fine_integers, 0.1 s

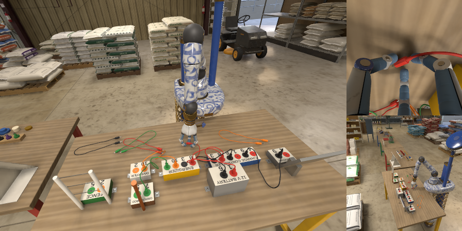R 369 -128 17, 8 -5 -100, 94 -33 10, 28, tips 0 -22 146, 19 11 146, -19 11 146. Base. Camera 1004 -273 714, -80 8 -60, 14 99 -6
36861,-12764,1696,24851,17661,534,2814,0,-2238,14647,1885,1087,14640,-1902,1118,14640,0,0,0

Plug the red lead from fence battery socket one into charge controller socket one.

36861,-12760,1727,24850,17662,535,2917,0,-2257,14683,1927,1092,14687,-1955,1133,14679,1,-2,0
